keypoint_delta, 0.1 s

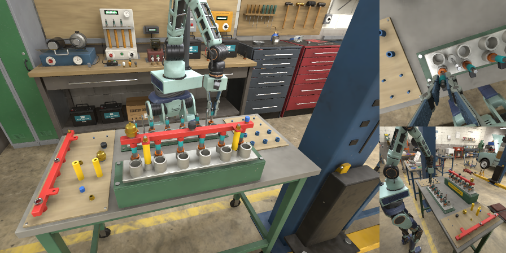R 125 458 866, 0 100 0, -97 0 -22, 15. Base. Camera 567, 1 54 84, 100 -3 0

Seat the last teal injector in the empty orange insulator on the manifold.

R500504499486500497516500504
